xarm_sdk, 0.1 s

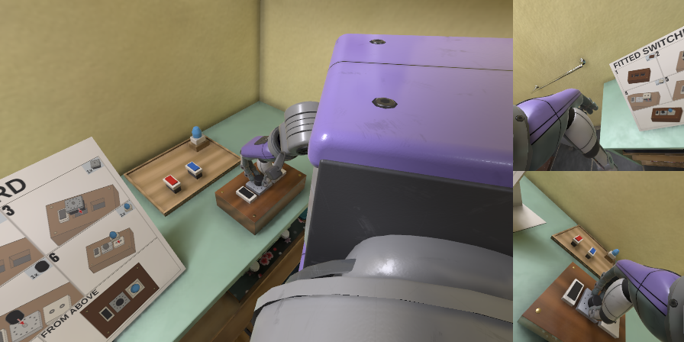R 241 -483 78, -3 -13 -99, 91 -42 3, 18, tips 16 29 125, 24 63 125, 6 62 125, -10 43 56. L 420 193 265, 0 0 -100, -100 0 0, 96, tips 15 12 123, 21 -106 124, 4 -106 125, -13 -107 122. Base. Head -73 44. Camera 122 -79 502, 21 -69 -69, -95 -30 0
right.set_servo_cartesian([240.8, -482.9, 78.1, 178.5, 7.4, 64.7])
right.set_gripper_position(163)
right.move_thumb(15.8, 28.9, 124.7)
right.move_index(24.2, 62.9, 125.3)
right.move_middle(6.5, 61.9, 125.2)
right.move_ring(-10.1, 42.9, 56.2)
left.set_servo_cartesian([420.3, 192.6, 265.4, 180.0, 0.0, -90.0])
left.set_gripper_position(850)
left.move_thumb(15.1, 12.0, 123.1)
left.move_index(21.1, -105.7, 124.2)
left.move_middle(4.0, -106.2, 125.3)
left.move_ring(-12.5, -106.9, 121.5)
base.move(0.0, 0.0, 0.0)
head.move(-72.7, 43.6)

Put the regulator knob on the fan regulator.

right.set_servo_cartesian([240.8, -482.9, 77.7, 178.5, 7.4, 64.7])
right.set_gripper_position(185)
right.move_thumb(15.8, 26.9, 124.7)
right.move_index(24.2, 64.9, 125.3)
right.move_middle(6.5, 63.9, 125.2)
right.move_ring(-10.1, 41.5, 56.2)
left.set_servo_cartesian([420.4, 192.6, 265.4, 180.0, 0.0, -90.0])
base.move(-0.1, 0.0, 0.0)
head.move(-72.6, 43.6)
